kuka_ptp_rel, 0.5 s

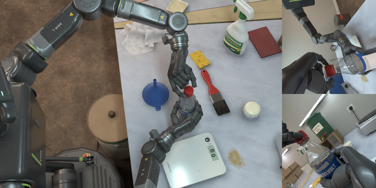R joints 74 14 -106 78 -53 -42 -149, 590 132 115, 26 96 -9, 95 -25 17, 52, tips 16 18 124, 20 86 125, 4 84 125, -12 82 122, -27 82 109. L joints 111 38 -121 65 -2 67 17, 603 136 237, 54 -64 -54, 76 64 0, 17, tips 15 -34 122, 15 -88 123, 6 -44 69, -9 -40 61, -21 -39 55. Torso joints 239. Camera 427 -381 1231, 0 46 -89, 99 -13 -7

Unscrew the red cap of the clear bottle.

R: PTP_REL {A1 -0.01, A2 -0.04, A3 0.01, A4 -0.08, A5 -0.01, A6 0.04, A7 0.03}
R: GRIP(37.2)
R: SET_thumb({thumb_x -1.4, thumb_y -0.3, thumb_z 0.0})
R: SET_index({index_x 1.1, index_y 0.9, index_z 0.6})
L: PTP_REL {A1 0.79, A2 1.30, A3 -0.18, A4 2.49, A5 -0.36, A6 -1.05, A7 0.30}
L: GRIP(36.0)
L: SET_thumb({thumb_x 0.0, thumb_y 9.6, thumb_z 0.7})
L: SET_index({index_x 0.2, index_y 5.6, index_z 0.9})
L: SET_middle({middle_x 0.0, middle_y 0.0, middle_z 3.5})
L: SET_ring({ring_x -0.7, ring_y -0.6, ring_z 3.6})
L: SET_little({little_x -0.2, little_y 0.1, little_z 2.8})
